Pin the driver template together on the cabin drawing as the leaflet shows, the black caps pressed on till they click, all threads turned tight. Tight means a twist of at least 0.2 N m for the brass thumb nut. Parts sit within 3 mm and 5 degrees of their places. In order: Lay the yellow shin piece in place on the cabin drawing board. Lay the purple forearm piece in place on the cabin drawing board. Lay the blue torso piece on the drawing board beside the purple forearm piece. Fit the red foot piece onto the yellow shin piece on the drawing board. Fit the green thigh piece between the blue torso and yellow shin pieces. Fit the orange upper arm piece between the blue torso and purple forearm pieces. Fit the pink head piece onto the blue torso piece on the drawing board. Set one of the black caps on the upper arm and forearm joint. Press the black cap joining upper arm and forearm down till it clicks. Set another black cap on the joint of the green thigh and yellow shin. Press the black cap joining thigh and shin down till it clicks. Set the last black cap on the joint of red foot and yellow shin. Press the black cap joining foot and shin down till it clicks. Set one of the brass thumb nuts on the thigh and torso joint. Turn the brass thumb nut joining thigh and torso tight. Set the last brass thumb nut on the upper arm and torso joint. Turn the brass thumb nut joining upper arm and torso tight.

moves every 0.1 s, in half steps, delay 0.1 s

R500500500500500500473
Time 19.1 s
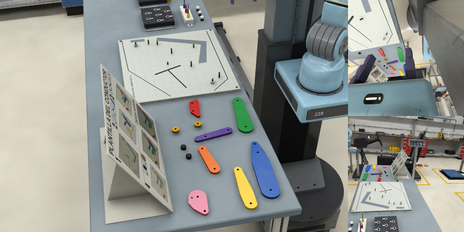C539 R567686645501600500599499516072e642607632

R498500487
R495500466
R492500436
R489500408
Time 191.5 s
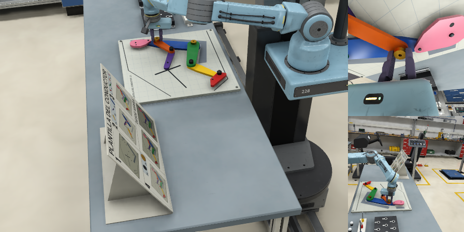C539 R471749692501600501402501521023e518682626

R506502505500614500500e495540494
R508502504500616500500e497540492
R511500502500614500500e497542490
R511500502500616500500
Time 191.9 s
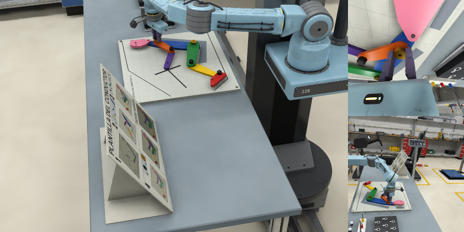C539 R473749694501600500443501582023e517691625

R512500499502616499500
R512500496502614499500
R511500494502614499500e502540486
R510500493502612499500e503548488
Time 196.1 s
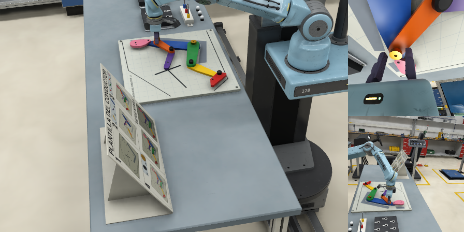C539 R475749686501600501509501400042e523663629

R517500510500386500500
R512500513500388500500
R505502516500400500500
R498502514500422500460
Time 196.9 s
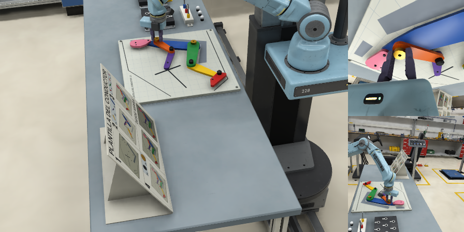C539 R477749690501600501593499464024e528654643

R503500498
R503500498500508500500
R501500494500536500500e492510479
R498500491500568500500
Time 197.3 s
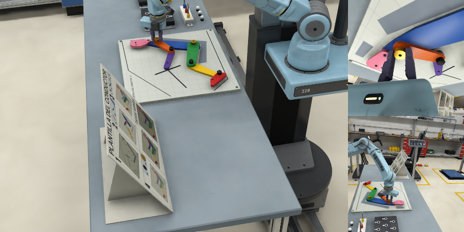C539 R477749690501600501591500460023e528654643

R496502491500596500500
R493502490500612500500
R491502492500618500500e479538458
R490502493500618500500e480542460
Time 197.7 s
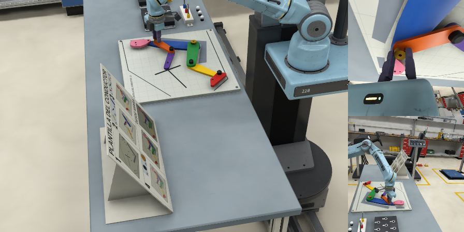C539 R476749688501600501542500409023e525659636

R489502496500616500500e482544466
R489502498500616500500e484546472
R490502500500614500500e485546476
R491502504500616500500
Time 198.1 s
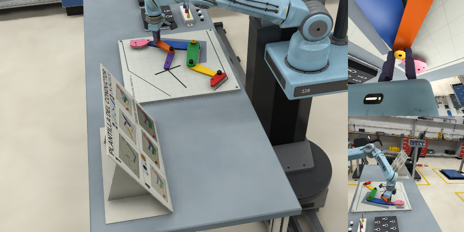C539 R473749688501600501459501409023e522667629

R492502506500616500500
R495502506500616500500
R496502508500614500500e490548490
R499502508500616500500
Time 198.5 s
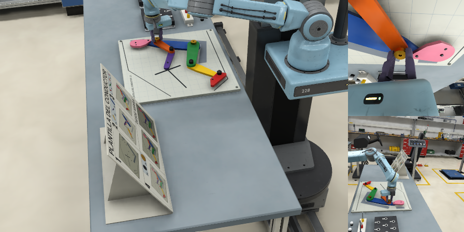C539 R472749690501600501408501461023e519676627

R502502509500616500500
R504502509500616500500
R506502508500616500500e495542494
R508502507502616499500e495542494
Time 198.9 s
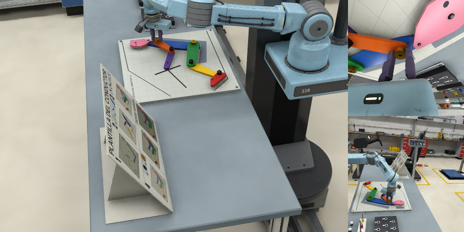C539 R472749693501600500415501553023e518684626

R511502504502614499500e495542494
R512502503500618500500e497540492
R513502500500616500500e498536491
R513502498502614499500e499540488
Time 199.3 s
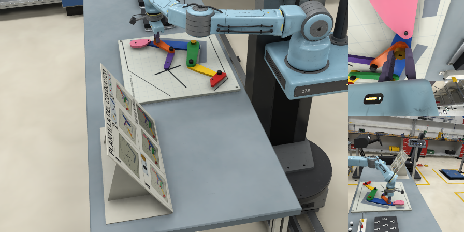C539 R474749694501600500484500599023e517693625

R512502496502616499500
R512502493502614499500
R511500492502612499500e502544489
R508500491502598499500
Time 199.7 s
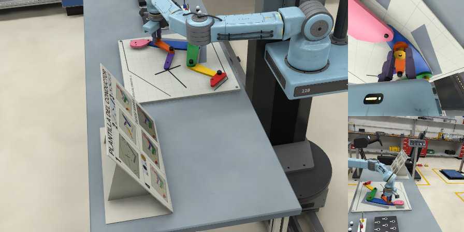C539 R476749693501600500564500577023e517700623

R507500492502578499500
R505500494502546499500
hold
hold
